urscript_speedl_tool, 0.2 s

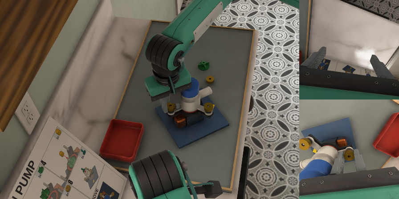R -31 866 658, 0 100 0, -93 0 -36, 24. L -46 770 287, 0 100 0, -11 0 -99, 110. Base. Camera 980, -8 78 62, 99 10 0

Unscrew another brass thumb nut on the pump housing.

speedl(in_tool([0.001, -0.001, -0.001, 0.00, -0.01, -2.12]), a=5) # right
rq_move(255) # right
speedl(in_tool([0.000, 0.000, 0.000, 0.00, 0.00, 0.00]), a=5) # left
rq_move(0) # left
set_base([0.000, 0.000, 0.00])
